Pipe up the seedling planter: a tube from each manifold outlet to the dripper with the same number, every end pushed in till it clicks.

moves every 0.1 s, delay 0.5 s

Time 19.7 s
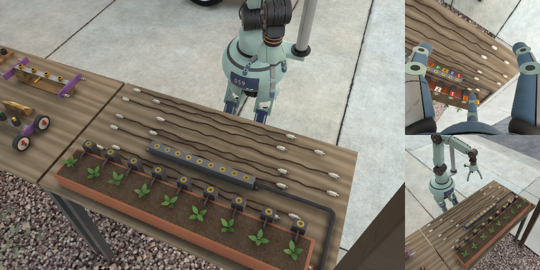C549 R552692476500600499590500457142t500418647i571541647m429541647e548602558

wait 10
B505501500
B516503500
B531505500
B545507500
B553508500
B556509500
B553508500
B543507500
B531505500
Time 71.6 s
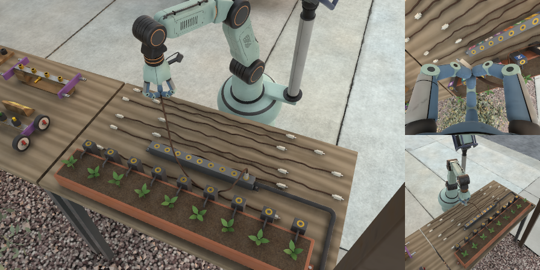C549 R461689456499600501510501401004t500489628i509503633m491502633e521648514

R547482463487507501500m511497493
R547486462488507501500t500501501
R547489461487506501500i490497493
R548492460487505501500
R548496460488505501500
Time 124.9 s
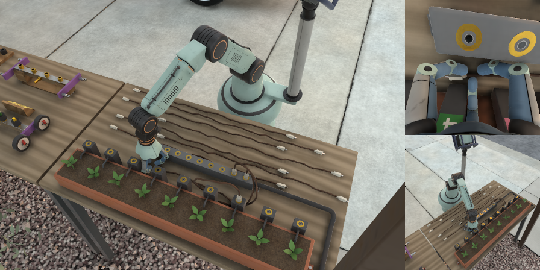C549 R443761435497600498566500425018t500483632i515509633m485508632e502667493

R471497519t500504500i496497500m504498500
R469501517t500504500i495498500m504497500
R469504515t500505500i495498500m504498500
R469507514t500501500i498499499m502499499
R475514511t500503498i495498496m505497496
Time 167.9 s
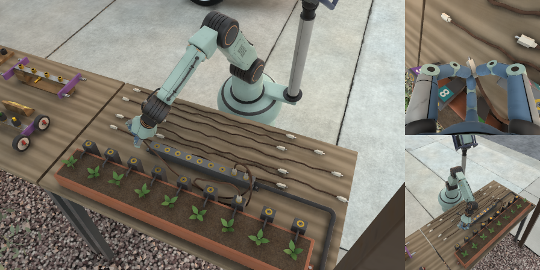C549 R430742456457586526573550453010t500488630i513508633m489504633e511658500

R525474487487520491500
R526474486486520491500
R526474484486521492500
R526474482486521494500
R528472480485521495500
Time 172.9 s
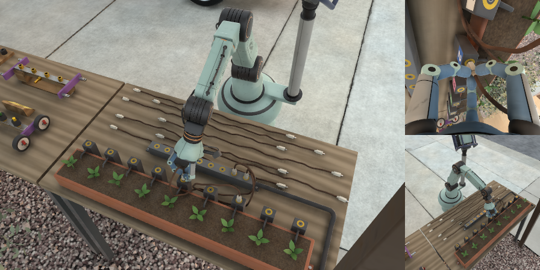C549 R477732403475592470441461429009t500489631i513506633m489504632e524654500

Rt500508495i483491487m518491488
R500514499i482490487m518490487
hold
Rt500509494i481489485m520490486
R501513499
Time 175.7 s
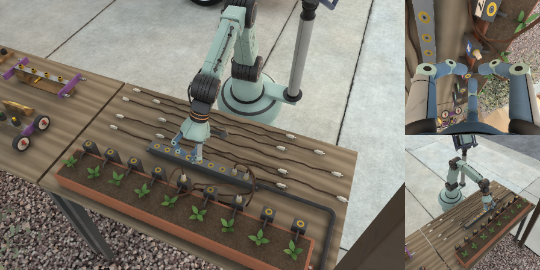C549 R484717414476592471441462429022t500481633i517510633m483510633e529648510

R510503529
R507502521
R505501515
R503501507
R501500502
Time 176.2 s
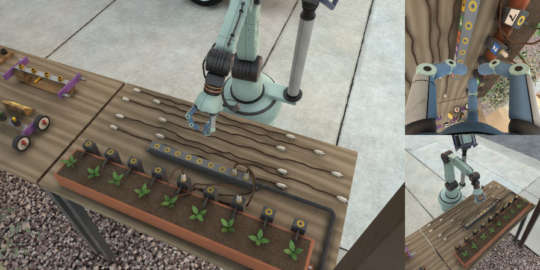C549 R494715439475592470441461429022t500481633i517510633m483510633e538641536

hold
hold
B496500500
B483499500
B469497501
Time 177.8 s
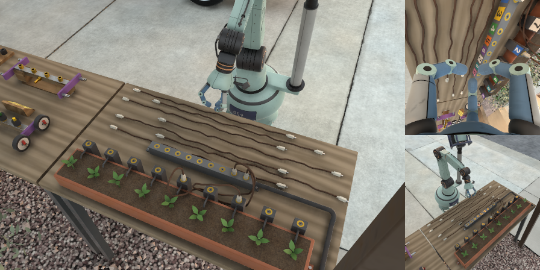C549 R504716464476593471441462429022t500481633i517510633m483510633e548641563

R492502504501497499500
R482504508503494498500
R472505512505489497500
R466506515507484496500
R459509518510480495500
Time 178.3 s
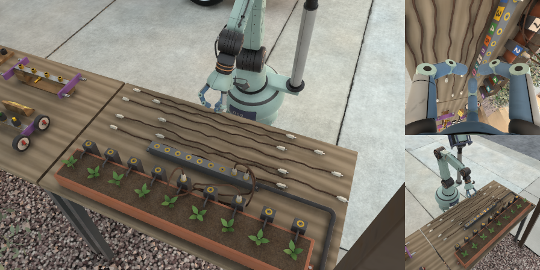C549 R504716464476593471441462429022t500481633i517510633m483510633e548640562

R455510519512478495500
R453510520512477496500
R455510521512477498500
R456510523513477499500
R459510525513477500500
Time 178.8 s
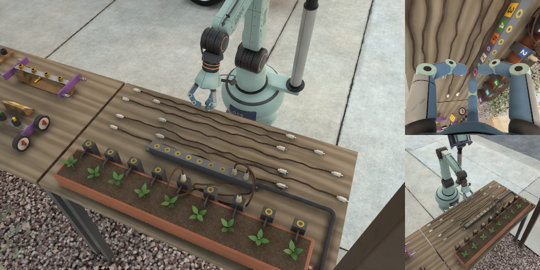C549 R494718469485595474451470418022t500481633i517510633m483510633e550641556

R461510528513477501500
R463509531513477503500
R465509534512477504500
R468509535512477505500
R470509537512477506500
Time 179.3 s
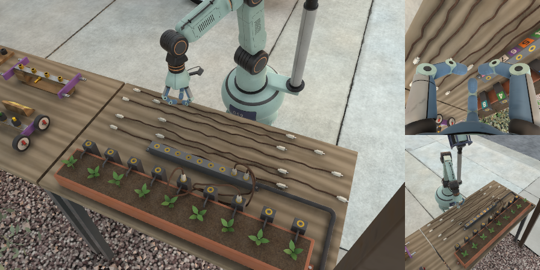C549 R470724482500600493489493401022t500481633i517510633m483510633e536644539

R472509539512477507500
R472508540511476508500
R473508539510477508500
R473511540510477509500
R473513539509477510500
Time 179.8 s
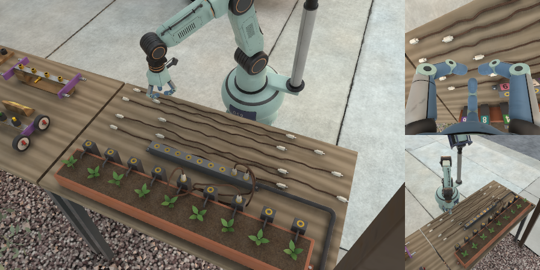C549 R450729502495599515532516407022t500481633i517510633m483510633e526647534

R475517535508477511500
R479521528506479511500
R485525518505483509500
R490526509503487507500
R494521502501492505500
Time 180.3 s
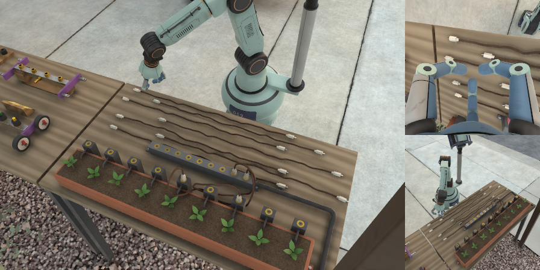C549 R435734525474592528564538433022t500481633i517510633m483510633e527646537

R497515500501496503500
R499509499
R500503499500499500500
hold
hold
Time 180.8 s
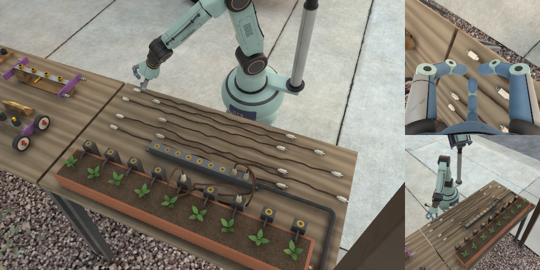C549 R424746539451583525575555463022t500481633i517510633m483510633e526646538

R497505502
R493512504500499500500
R490517505
R489519506500498501500
R490518505
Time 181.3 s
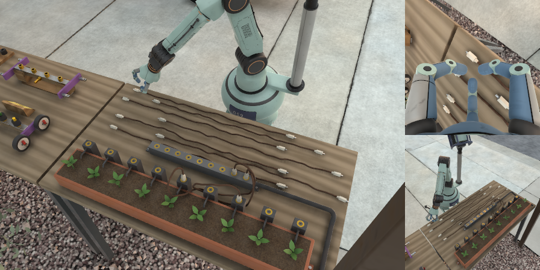C549 R423750539448582523575557466022t500481633i517510633m483510633e524647538

R491516504
R494512502
R498509501
hold
Ri500501500
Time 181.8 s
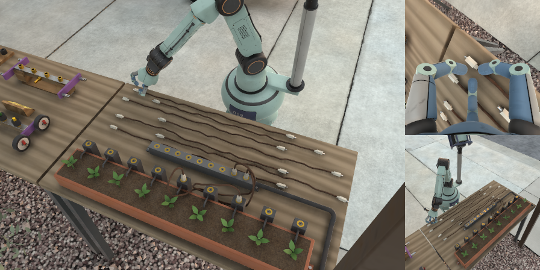C549 R419757541447582523575557468022t500481633i517510633m483510633e517649537

hold
Ri500502501m500503502
Rt500505500i496500501m504500502
Rm504500501
R499503501t500505499i495499500m505499500
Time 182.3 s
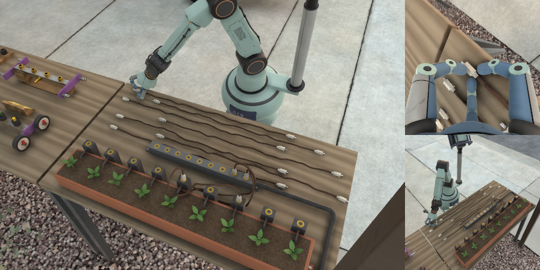C549 R417762542447582522575558468021t500481633i517508632m484508632e513651536

Rt500499500i495498500m506498500
Ri495498500m501500500
Ri495498500m500501500
Rt500502499i498500498m503500498
Rt500505498i497500497m506499497
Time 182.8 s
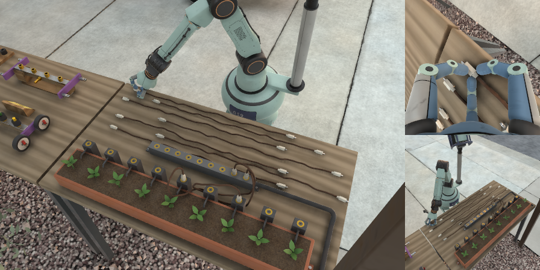C549 R417762542447582522575558468016t500484633i515507633m486507633e513651536

hold
R500500501
R500497501i496499497m505498497
R499492501i495498497m506497496
R500487500t500502499i494497496m507496496
R500484500i493497495m507496495
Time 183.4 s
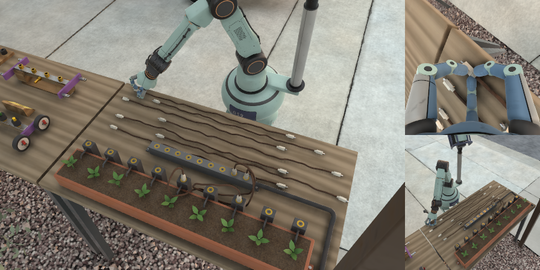C549 R417762542446582522575558468013t500483632i511505632m487506632e513651536

R500485500t500503499i492496495m508496495
R500491500m508496494
Rt500504498i491496494m509496494
Ri491496494
hold
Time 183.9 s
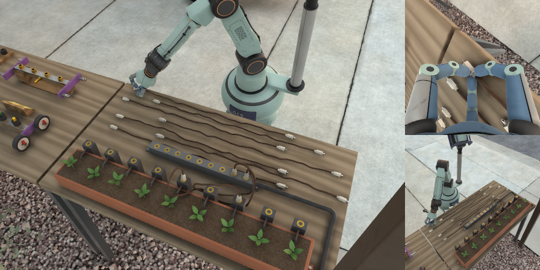C549 R417759542447582522575558468010t500486631i511506632m488506632e515650537

R500499500
R501492500500501499500
R501482499499503498500
R502472495498508497500
R504466492498514495500
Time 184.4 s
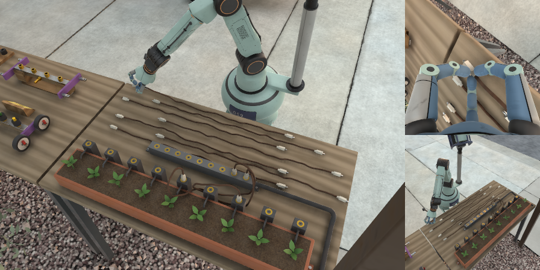C549 R417755542447582522575558468009t500487631i511505633m488505633e517649537

R506459489497519493500
R507454487495522492500
R508453487494523492500t500501500
R508453487494524493500t500502500i493497495m507497495
R508453487493524493500
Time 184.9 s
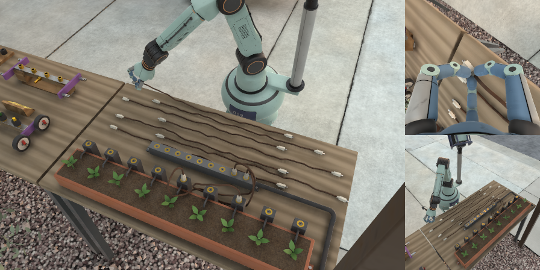C549 R417748541450583524574555463008t500488630i511505633m489505633e520648538

R508455488493524494500m507498496
R508456488492525495500
R508460487492524495500i492498496
R509462487492524496500m507497496
R509465487492524497500t500501501
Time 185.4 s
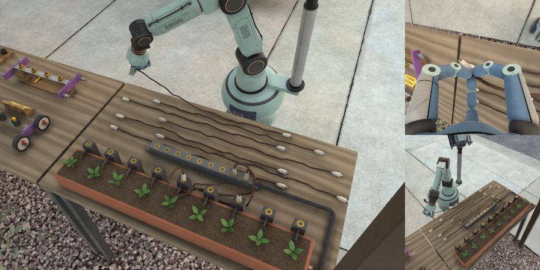C549 R422723534473591531559541430004t500490629i510503632m490504632e521648537

R509468486492524498500i492498495m508497495
R510470485492525499500
R511473485492525499500
R511475485492524500500t500501501
R511478484493524501500
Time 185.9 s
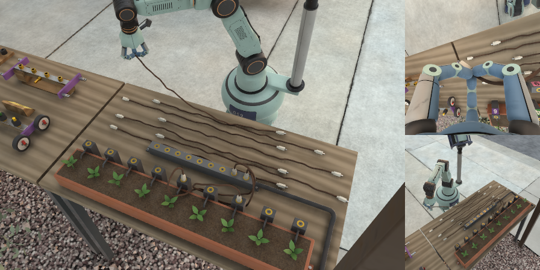C549 R427700527493597523524524406003t500491628i509503632m491504632e514651537

R511480483493524502500
R510482482493524503500
R509483481493524503500
R509486479493524503500
R510489475493525504500t500499501i493499496m506498496
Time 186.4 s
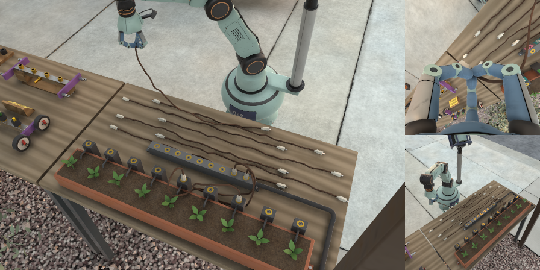C549 R433684518502600509479509403002t500492629i509503633m491503632e509653537

R515494469493524505500
R521499462493522506500
R527507457493517506500t500500501i493498495m507497496
R531515455493512505500i492498495
R532522456493505504500t500501500i491498494m508497495
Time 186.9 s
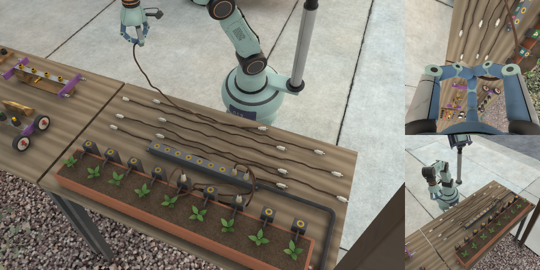C549 R438674507497600496438495422002t500492629i509503633m491504632e512652536

R532527458493499503500t500502500i491497494m509497494
R533531460494495502500
R533532462494492502500
R534535463494489501500i490497494m509496494
R534536465495487500500
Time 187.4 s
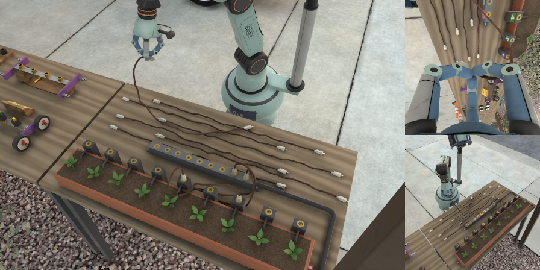C549 R449676485484598487416480450002t500492630i509503633m491504633e528646536

R534538465495486500500
R534538465495486499500
R534537467495486499500
R534539467495486499500
R533539468495486499500
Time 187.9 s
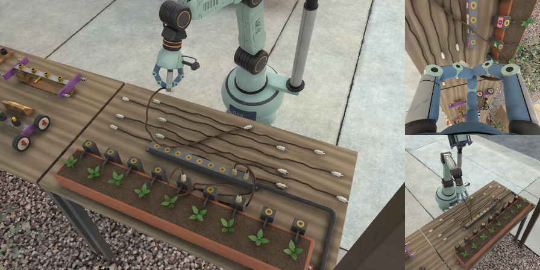C549 R466692462481595475422470445002t500493630i509503633m491504633e538643540

R532539469496486499500
R527536472496488499500
R522533476497490499500
R515531482498493499500
R507528488498496499500
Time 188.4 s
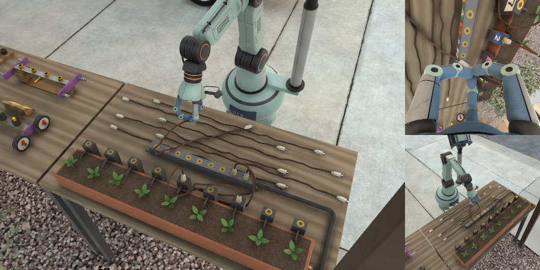C549 R485713442489592464437465430002t500492630i509502634m491503633e538644538

R502523493
R499516496
R499509498
hold
hold
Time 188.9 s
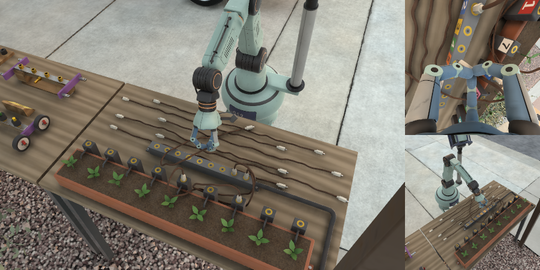C549 R498732427498590457451462422002t500492630i509502634m491503633e534647529

hold
hold
hold
hold
R500502500495500498500
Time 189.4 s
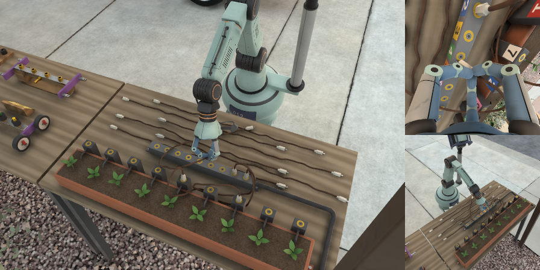C549 R498739425499590456452461421002t500492630i509502634m491503633e533649525

R500505500490499495500t500503499i489497492m510496493
R499505500489499494500
R498505499489500495500
R498506498493501497500i489496492m511496493
R497506498t500501500i492498494m508497495
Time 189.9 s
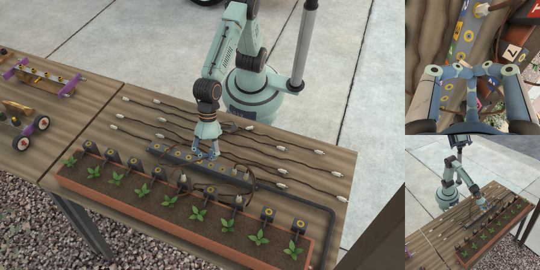C549 R498739425499590456452461421002t500492630i509502634m491503633e533649525

R497507497
R498507497501499501500
R501504500505499505500i491497494
R504501502510499509500
R506500503512499511500
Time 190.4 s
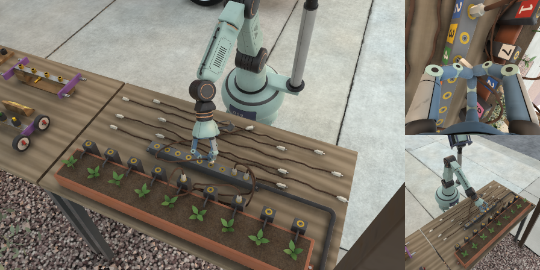C549 R498742424505581441449451429001t500493630i509503634m491503633e532648527

R506500503512500512500
R505500504512500512500
R504500504511499511500t500500501i493499496m506498496
R502500502507500507500
Rt500501500i493498495m507498495
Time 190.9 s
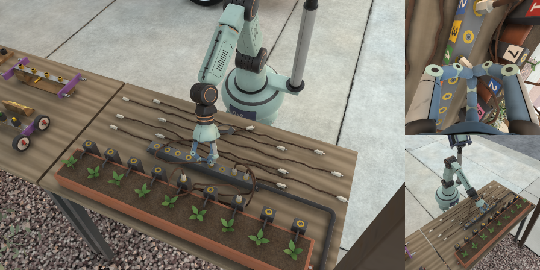C549 R498744424501585448453454425001t500493630i509503634m491503634e532649525

Ri492497495m508497495
Rt500502499i491497494m508497494
hold
R500499500
R500495500
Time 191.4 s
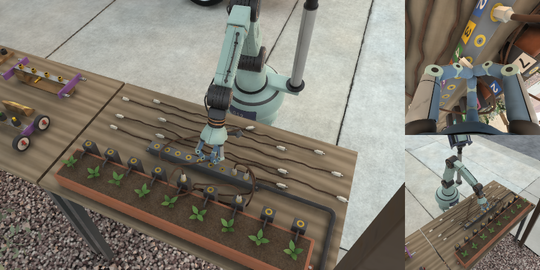C549 R500745426485593466461462416002t500492631i509503634m491503634e534650522

R499492499499500499500
R497492498497501494500
R495492498495501490500
R494493498494502489500
R495494497494502491500
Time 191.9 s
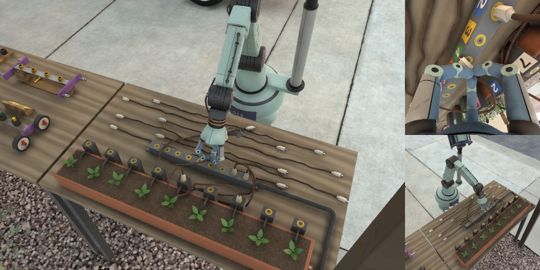C549 R500744426484593466461463416002t500493631i509503634m491503634e534650522

R497496498496501495500
R499498499498500498500
R500500500
hold
hold
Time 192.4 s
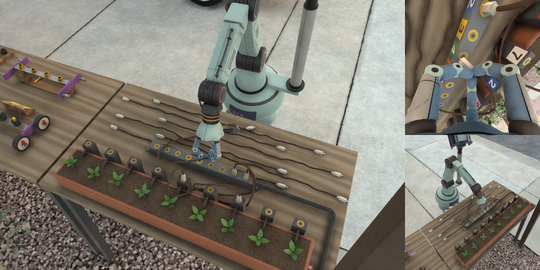C549 R498740425495591460455462419002t500493631i509503634m491503634e533649524

R500502501496500501500
R501504501493500503500
R501505501492500504500
R501506500492500503500
R498507499495500502500
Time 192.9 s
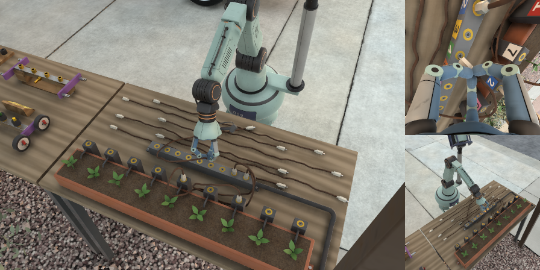C549 R498739424499590456453461421002t500493631i509503634m491503634e532649524

R496507498
R496507497
R497506497501500500500
R502504500506499503500
R508502504512499506500
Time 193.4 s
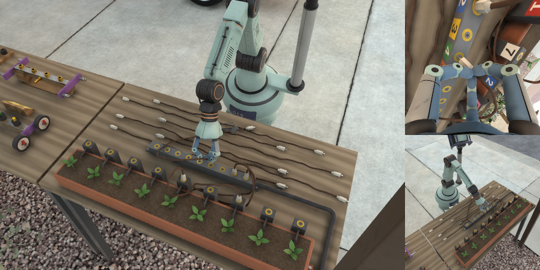C549 R498741424494584446455450426002t500493631i509503634m491503634e534648527

R510502506516499508500t500502499i490496493m510495493
R509502506515499508500i489495492m511494492
R505503504510500505500t500502499i489494492
hold
hold
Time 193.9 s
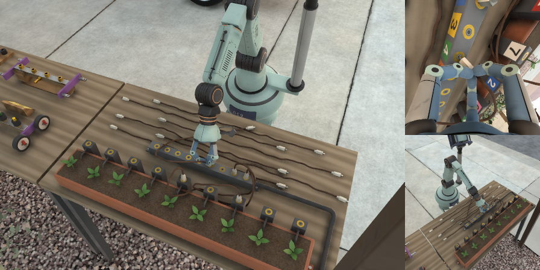C549 R496744423492585448456450425002t500493630i509504634m491504634e533649525

hold
hold
R501507502t500504498i487494491m513494491
R502509502t500507495i483491486m517491486
R502510503i482491485m518491486
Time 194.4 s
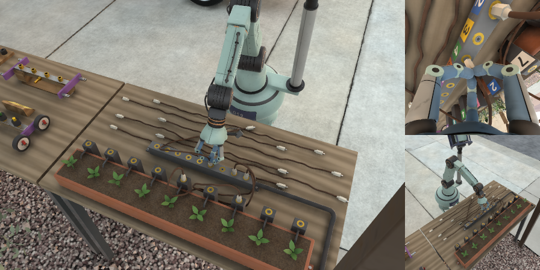C549 R499744425484592465461462416002t500494630i509504634m491504633e534650522

R502512503t500507495
R501513502
R501514501
R501515501
R501517502
R501518502
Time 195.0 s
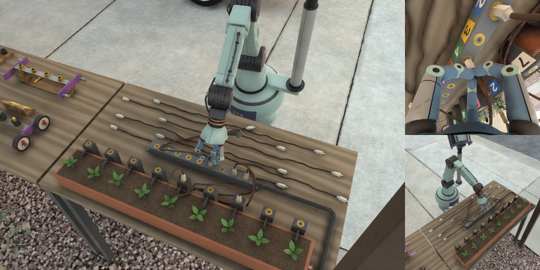C549 R500744426484592465461461416002t500494630i509504634m490505633e534650522

R500517501
hold
hold
R499507500t500503499i484490488m517490488
R499500500t500496502i493495494m508495494
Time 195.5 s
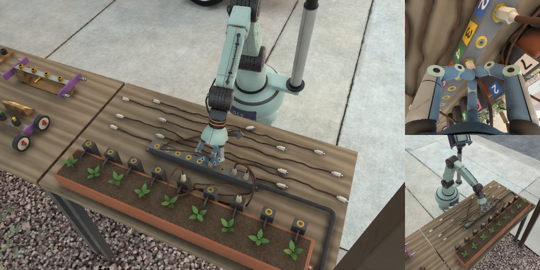C549 R500746426484592464461461416002t500496628i509506633m490506634e534650522

R499497500t500488504i503501498m497502498
R500495500t500487504i507505499m493505499
R501494501t500489503i508506500m492507500
R502495503t500495501
R502497505i502502500m498502500
R502497505
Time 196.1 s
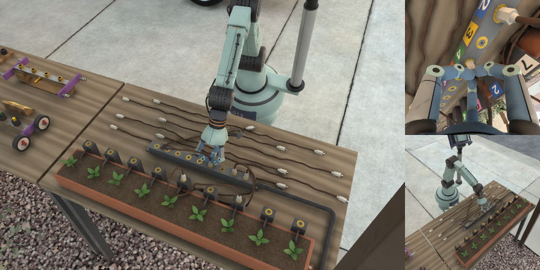C549 R500746426484593466461462416002t500494629i510505633m490504634e534650522

R501498503i499500500
hold
hold
R502494505501501500500
R505488511502503499500
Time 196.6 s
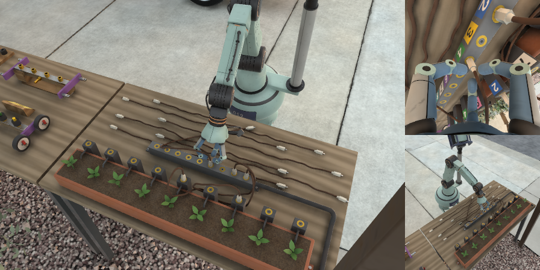C549 R501744427484593466461463416023t500481633i517510632m483510633e535649524

R509485518506507497500
R512485524511512495500
R515486528514516493500
R516488529514517491500
R517492531514518489500
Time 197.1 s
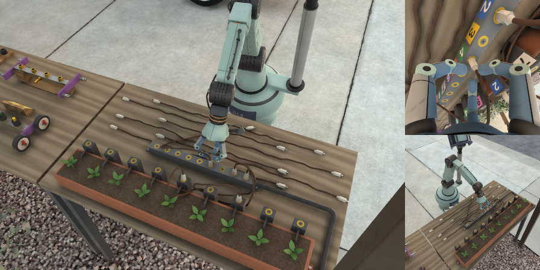C549 R501742429484593467461463416023t500481633i516510632m483510632e535648526

R518494532514518488500
R518496532513518488500
R517498532512518487500
R517501534511518486500
R517504533510517486500
